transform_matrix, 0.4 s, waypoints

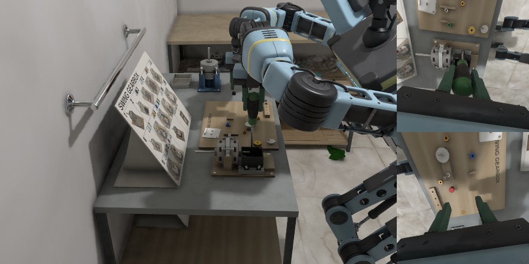R 482 -269 126, 0 0 -100, 100 -6 0, 52. L 472 22 192, 0 0 -100, -98 18 0, 33. Base. Camera 596 1053 721, 3 -86 -51, -100 -1 -3
right matrix: 0.059 0.998 -0.001 0.482 0.998 -0.059 -0.001 -0.269 -0.001 -0.001 -1.000 0.126; gripper: 0.052
left matrix: -0.182 -0.983 -0.003 0.472 -0.983 0.182 0.004 0.022 -0.004 0.004 -1.000 0.192; gripper: 0.033
base: 0.000 0.000 0.000

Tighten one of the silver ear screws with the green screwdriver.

left matrix: 0.691 -0.723 -0.007 0.473 -0.723 -0.691 0.006 0.022 -0.009 0.001 -1.000 0.192; gripper: 0.000
